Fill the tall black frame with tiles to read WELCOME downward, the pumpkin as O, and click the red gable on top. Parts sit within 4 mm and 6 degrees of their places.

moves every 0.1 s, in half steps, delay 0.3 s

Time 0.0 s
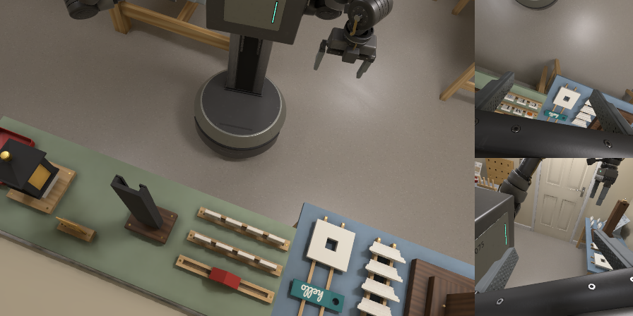C565 R492687466597517484492458410110e383723492 L585691404500600500598500482110e609633463

hold
B504500495
B514500483
B529499465
L493504491 B542498450
B552497438
R492502496 B558497432
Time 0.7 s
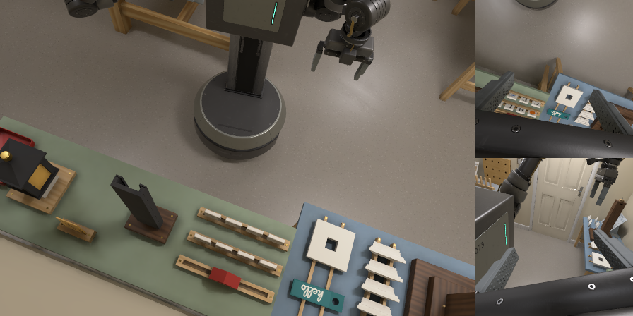C565 R489686464596518479488458410110e380723494 L578690398500600500597500478110e605633454

B560496429
B558496431
L498498500 B551497440
R500500500 B540498454
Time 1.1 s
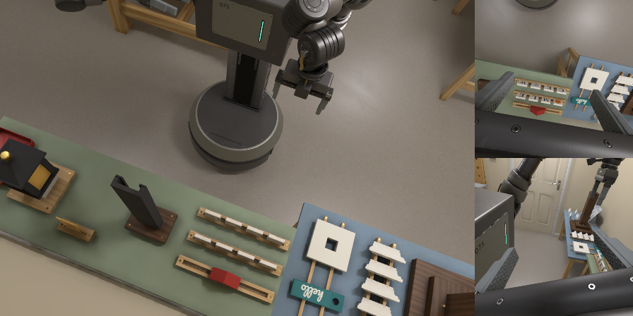C565 R470687451591517462471458414110e369723503 L545691369500600500591500460110e582633421

L505498505 B527499468
B512499485
L512496507
hold
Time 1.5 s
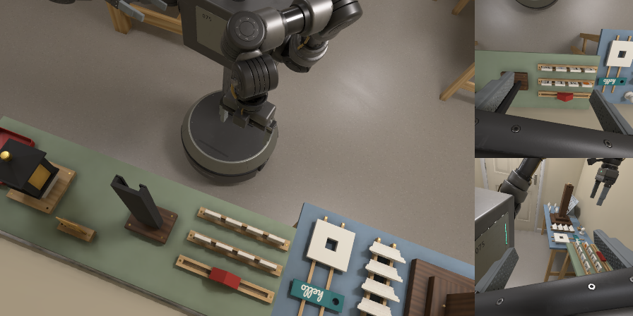C565 R453687444584517449459459419110e363723511 L515691353501600501585500447110e560633399

R504500501
hold
hold
hold
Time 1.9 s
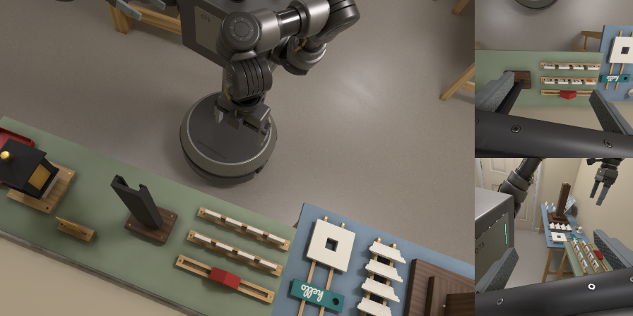C565 R454686445584517448459458419110e362723511 L516691353500600500584500446110e560633398

hold
hold
hold
hold
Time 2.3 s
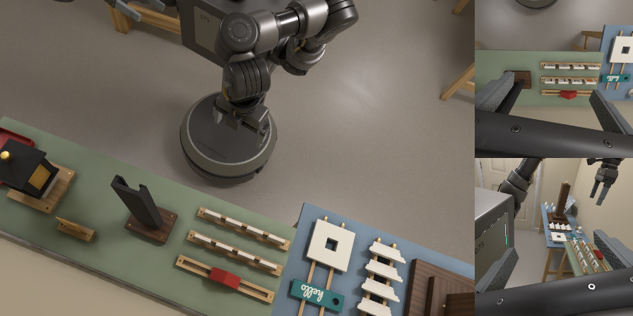C565 R454687445584517448459458419110e362723511 L516691353500600500584500446110e560633398

R500504487501502497460 L506512498499506498460e510500499 B500500500
R501508470503504495460 L515528493499512496460e522500495
R502516439503508491460 L527554487496522493460e538508482
R502522411505512488460 L536574480495530491472
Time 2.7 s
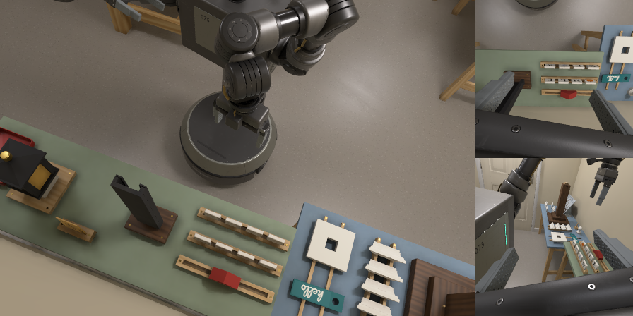C565 R454687445584517448458458419110e362723510 L516691353501600500584499445110e561633398

R501530391508514485460 L541588477495536489500
R503532382509516482460 L542592474494538487500
R502534378509518482460 L543594476492538488500
R499534377509520481460 L543594478492538488500e537536451
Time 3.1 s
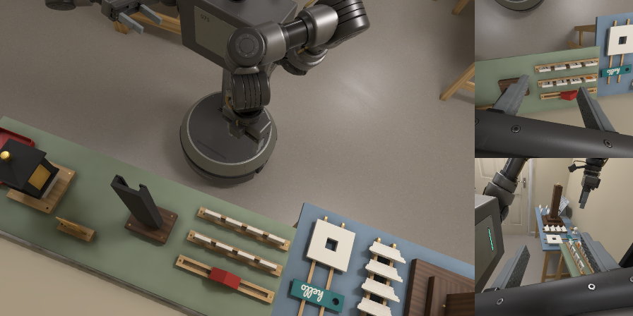C565 R454691429581513443450465421060e363727498 L522705350506600496572493431069e569636393

R499534377509520481468 L543594478494538487500e537544442
R499534377510522478500 L543594476494540487500e531550440
R499534377511524476500 L542594474494540487500
R497534377511526476500 L540594475492538488500
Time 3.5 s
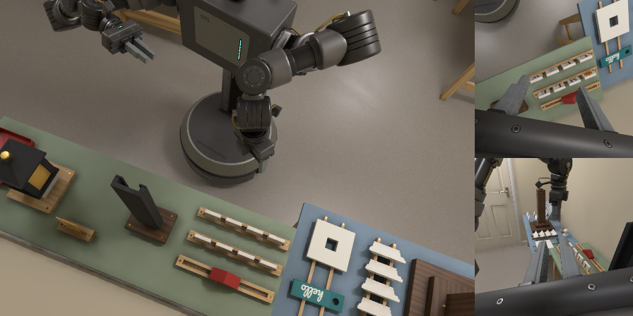C565 R454698405575506435437477425003e368735482 L531723345513599489550484415069e576643383

R497532377511526476500 L537586476492536488500
R497534377511526474500 L531578478494534487500e513548456
R497534375513526473500 L523558480495532489500e510542463
R495536378513526473500 L516542484495532489500
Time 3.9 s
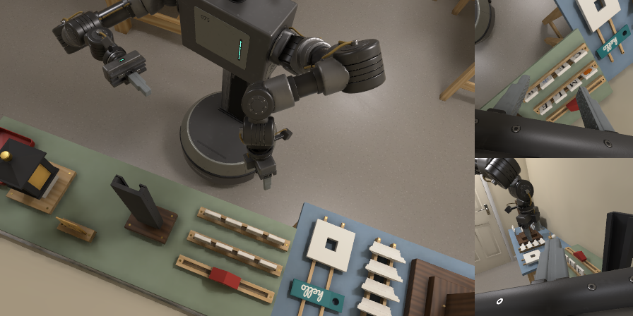C565 R454704381565501424424493435000e377744467 L539742340518596481525476406069e580652374

R495534378513526473500 L513528488492534488500
R496536380511526474500 L510524491492538488500
R495532384511524476500 L509524489494538487500
R497532396510522478500 L509528489494538487500
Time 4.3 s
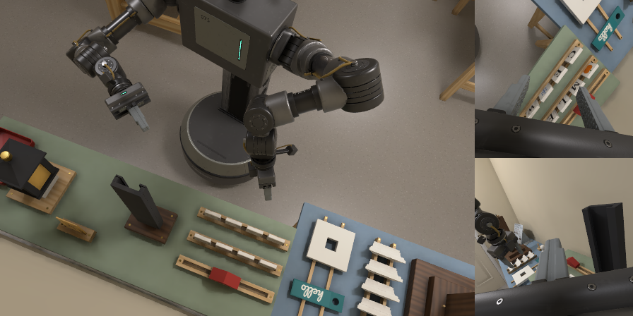C565 R454711357552497414415513448000e388753455 L542751337520594473501472404069e581658368

R497522423507518483500 L508528487494538487500
R495514451505512488500 L507526489494540487500
R495504476 L507524489494540487500
L505524488492540488500e509530481
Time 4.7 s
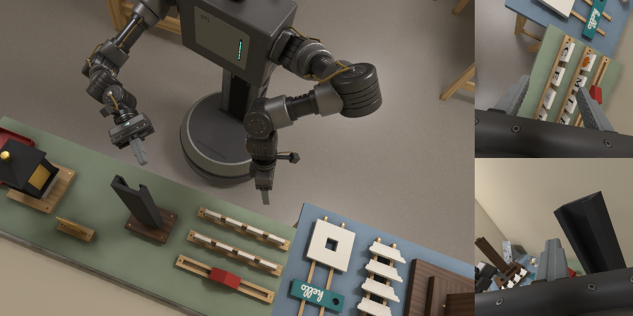C565 R454717337539497408412528462000e400757445 L544757334520591463473469409069e581661366

L504526486492538488500e510534478
L503526484492538488500
L501524483494538487500
L497522484494536487500
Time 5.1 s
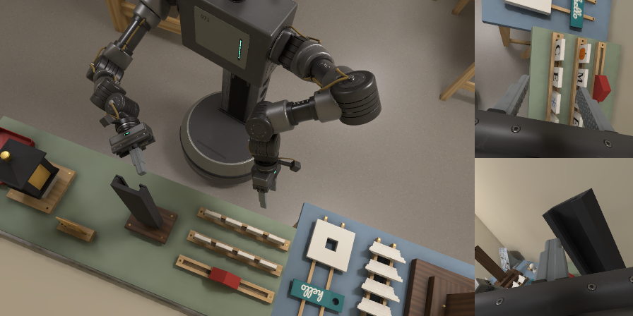C565 R454718334537497407412531464000e402757443 L545762332516587454447469421069e582666362

L495522485494536487500
L495524485492538488500
L496526487492540488500
L496526489492538488500e524546482
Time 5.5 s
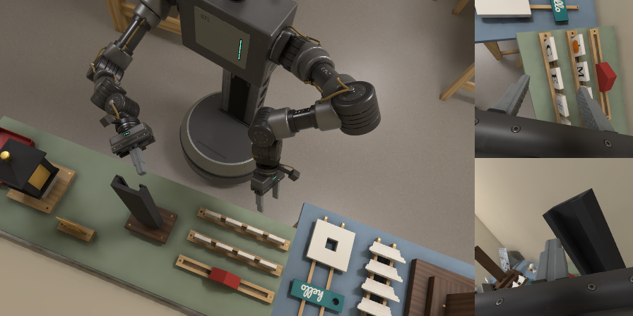C565 R454718334537497407412531464000e402757443 L545766329511584447427471438069e584670360

L495526489494538487500e528550483
L494528487494538487500
L492528488492538488500e536552487
L493526490492538488500e543558489
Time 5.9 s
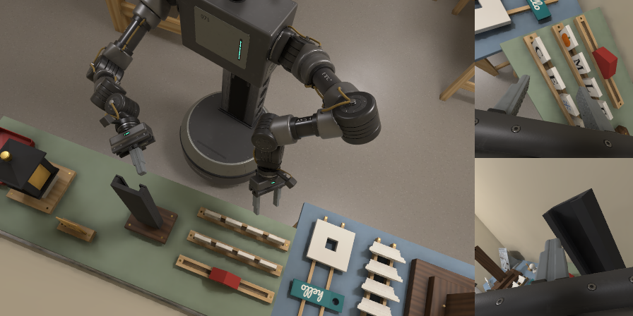C565 R454718334537497407412531464000e402757443 L544771326505581442412475458069e586676357

L493528492494540487500e548560493
L495528491494540487500e554562498
L493528492492540488500e555564502
L493528492492538488500e561570506
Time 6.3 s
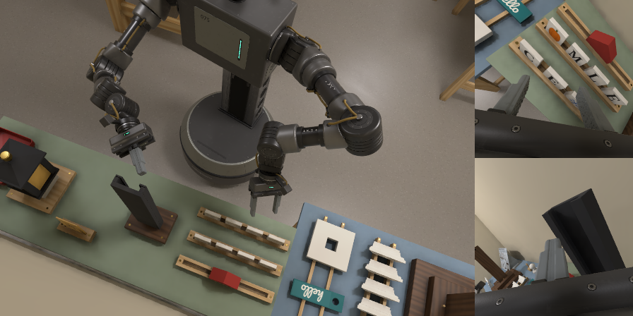C565 R454718334537497407412531464000e402757443 L543776324496579438403483484069e593686355

L493528492492540488500e562570512
L493526492494538487500e560564517
L494524494495536489500
L494522495495532491500
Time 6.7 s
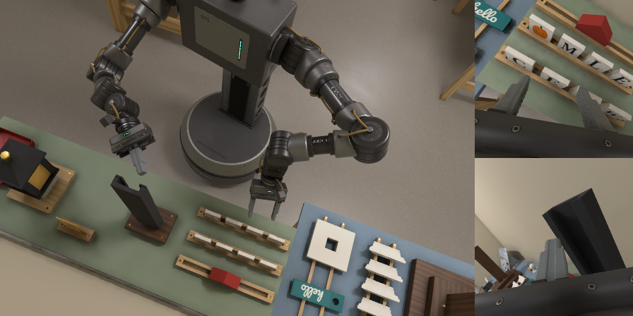C565 R454718334537497407412531464000e402757443 L541782322486577437401491511069e603699355

L497514497496520495500
hold
hold
hold
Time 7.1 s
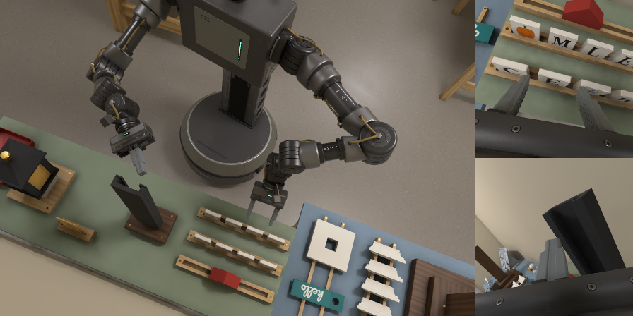C565 R454718334537497407412531464000e402757443 L540787321478576439406500534069e614710358

hold
L496510495
L493522485500502500500
L488538474
L486548469
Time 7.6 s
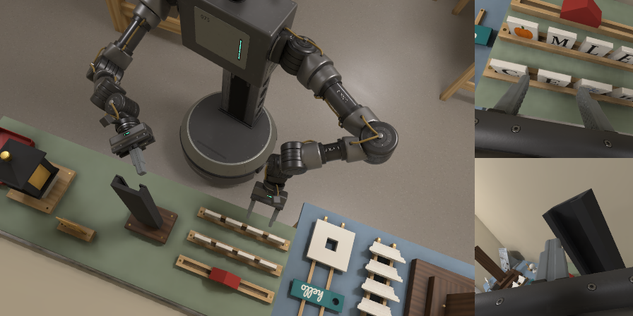C565 R454718334537497407412531464000e402757443 L540787321477576439406500535069e614710358

L487546471
L491534478
L495516489
hold
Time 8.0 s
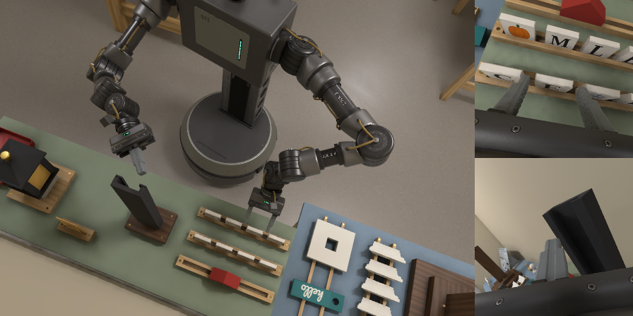C565 R454718334537497407412531464000e402757443 L538795316477576439407500536069e612715357

hold
hold
L500500500500500500479
hold
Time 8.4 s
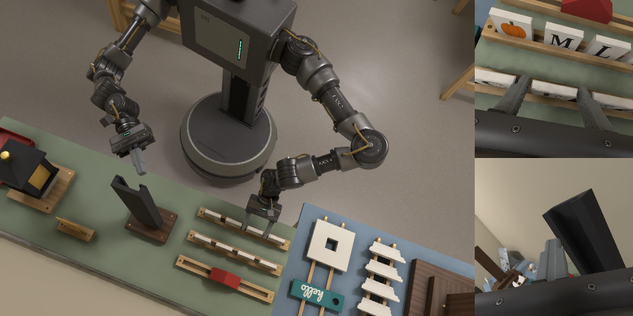C565 R454718334537497407412531464000e402757443 L537798313477576439407500536069e611716356

hold
L500498500
hold
hold
hold
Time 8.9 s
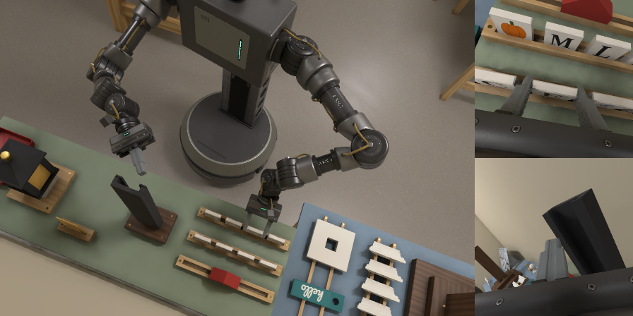C565 R454718334537497407412531464000e402757443 L537798313477576439407500536058e611716356

hold
L500486500
L500470500
L498438501
L494414502e499454503
L482394503e485438498
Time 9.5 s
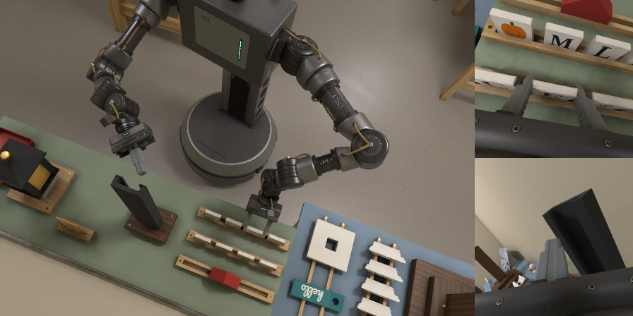C565 R454718334537497407412531464000e402757443 L537797313476576439407500536057e611715357

L468388506e469430493
L450388507e450426488
L436394510e431422486
L430398511e423422488
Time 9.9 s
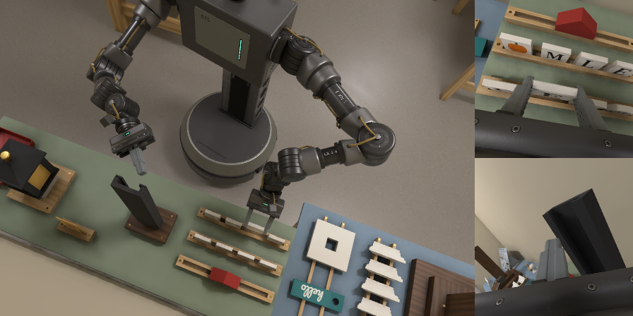C565 R454718334537497407412531464000e402757443 L535780314476575439407499536057e610705357

L428398512e424418497
L428398512e423404509
L426400513e423396522
L428398512e428398531
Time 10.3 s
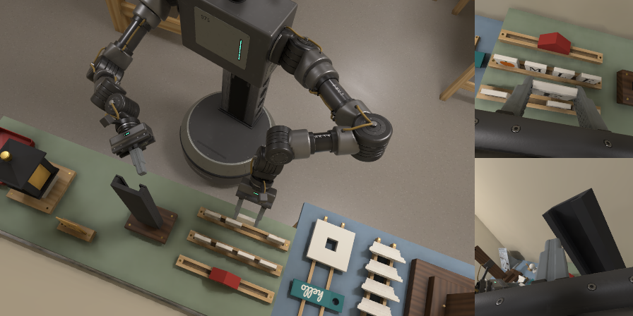C565 R454718334537497407412531464000e402757443 L523759315476576439407500536057e596689355

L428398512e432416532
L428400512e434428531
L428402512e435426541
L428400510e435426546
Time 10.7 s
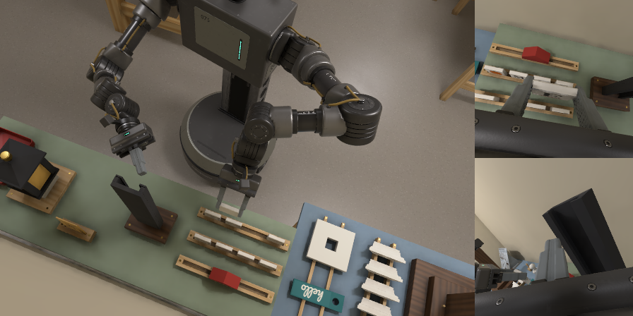C565 R454718334537497407412531464000e402757443 L511742317477576439407500536057e585674358

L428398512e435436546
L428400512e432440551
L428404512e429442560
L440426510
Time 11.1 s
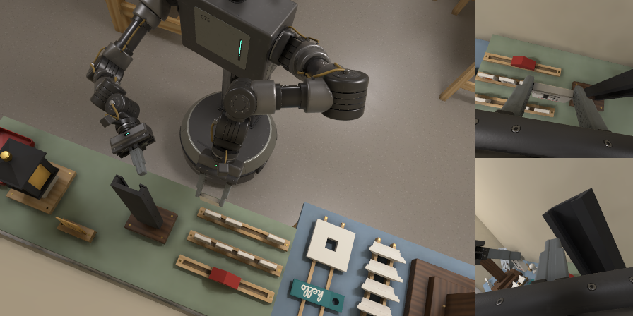C565 R454718334537497407412531464000e402757443 L495720319477576439407500536050e569657368

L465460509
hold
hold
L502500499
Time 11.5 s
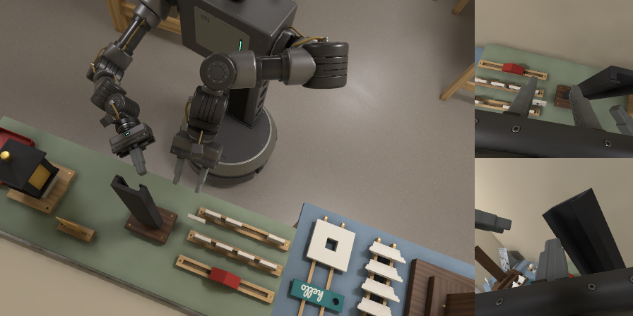C565 R454718334537497407412531464000e402757443 L482703322477576439407500536048e557648376

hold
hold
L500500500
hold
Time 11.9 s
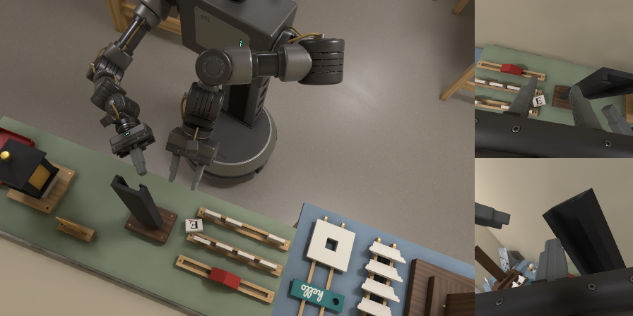C565 R454718334537497407412531464000e402757443 L482703322477576439407500535048e557648376

L501508497502498499521
L502518499506498498500
L501542497512494498500
L504572492518490498500
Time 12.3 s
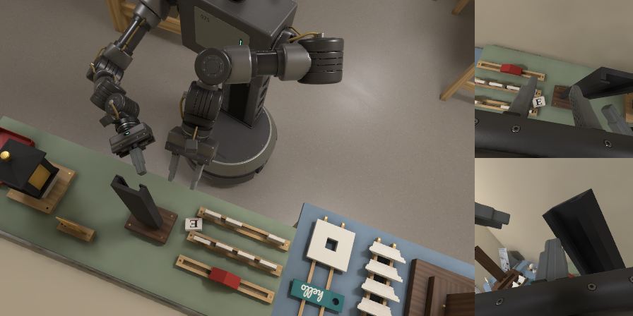C565 R454718334537497407412531464000e402757443 L482703322477576439407500535048e557649376

L505600490524486497500
L507614487528486495500
L505618490530484495500
L507622489532484494500e469560461
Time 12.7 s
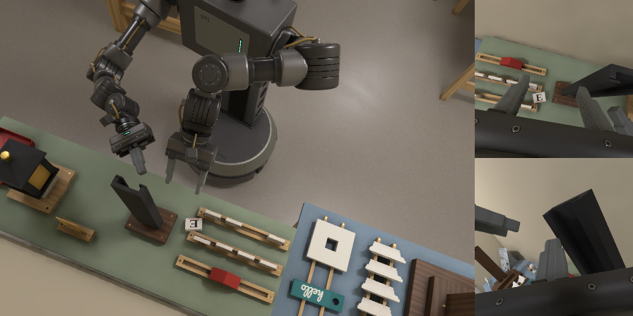C565 R454718334537497407412531464000e402757443 L482713321481581445405498531069e554654371

L506622492532484494500e468562464
L505622490532484496500e468568464
L505618490530484497500
L507618489530484495500
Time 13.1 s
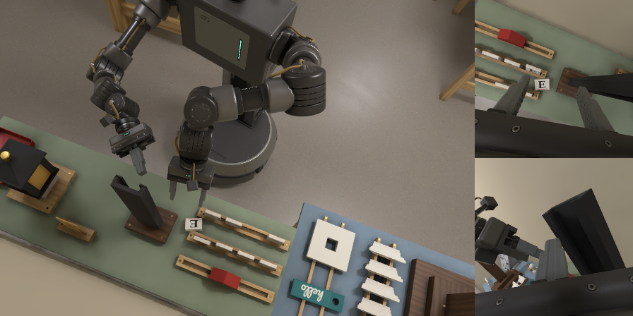C565 R454718334537497407412531464000e402757443 L484737319489592461402496520069e548666363

L506618494532484494500
L505618496532484494500
L504614499530484497500
L502606499526484496500
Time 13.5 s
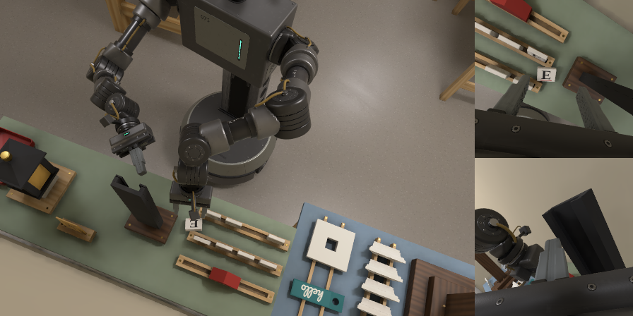C565 R454718334537497407412531464000e402757443 L485760317495598481400497508069e541681357

L501586502520488498500
L499560504514492498500
L501532502508496500500
hold
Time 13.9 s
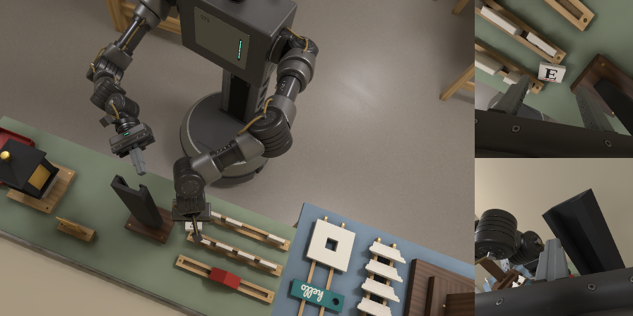C565 R454718334537497407412531464000e402757443 L485782317499600501400499496069e532698354

hold
hold
hold
L501512502
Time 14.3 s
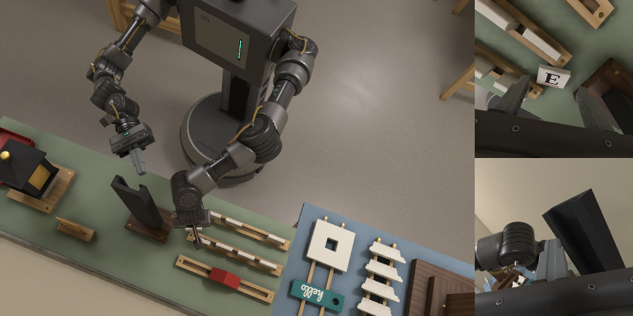C565 R454718334537497407412531464000e402757443 L485788317499600506400500493069e530702354

L501526502502502499500
L499544504504502501500
L499554503504502501500
L499556504
L499546503502502499500
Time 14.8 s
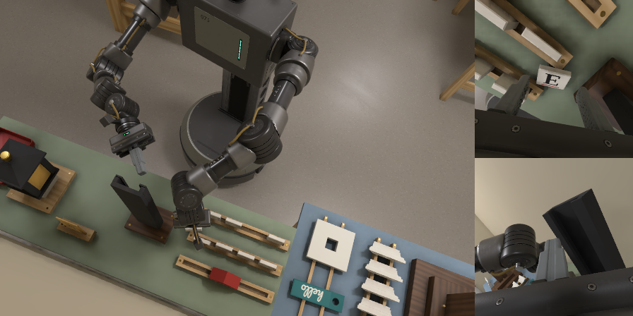C565 R454718334537497407412531464000e402757443 L485791317499600506400500494069e530703354

L501534504
L501526502
L500516500
L500506500
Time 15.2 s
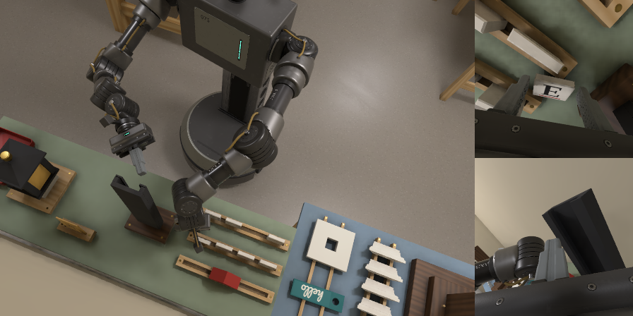C565 R454718334537497407412531464000e402757443 L485801318499600509400500495069e528710354

hold
hold
hold
L500500500500500500479
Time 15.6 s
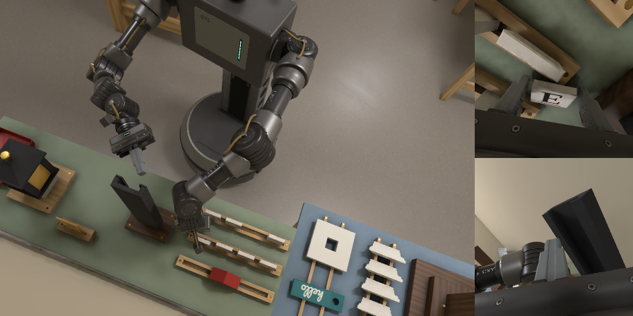C565 R454718334537497407412531464000e402757443 L485805318500600509400500495069e527713354

hold
hold
hold
hold
